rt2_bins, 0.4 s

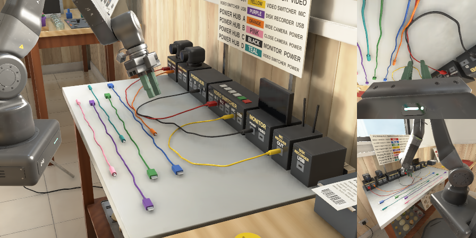R 454 202 83, 37 -26 -89, 58 82 0, 21. Camera 549 -1052 534, -1 92 -40, 100 1 0

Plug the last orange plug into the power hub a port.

0 125 62 124 129 127 73 207
